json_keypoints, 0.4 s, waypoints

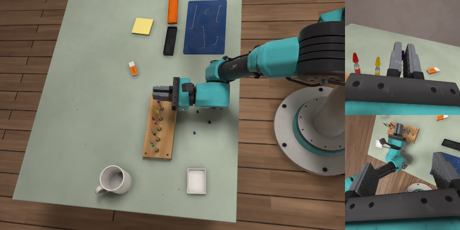R 588 -209 1261, 64 32 -70, 16 -94 -30, 94. L 804 -51 957, 94 -30 15, -31 -95 4, 8. Camera 731 385 1783, 5 -39 -92, -96 25 -15
{"right": {"points": [511.7, -247.8, 1345.2, 579.0, -155.1, 1278.0, 596.8, -262.5, 1244.3]}, "left": {"points": [691.5, -14.3, 938.4, 800.0, -64.0, 957.3, 808.7, -37.6, 956.3]}}

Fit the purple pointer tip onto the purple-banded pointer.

{"right": {"points": [511.6, -247.7, 1345.2, 579.0, -155.0, 1278.0, 596.8, -262.4, 1244.3]}, "left": {"points": [689.3, -12.2, 931.0, 798.9, -57.9, 950.7, 805.2, -38.9, 949.7]}}
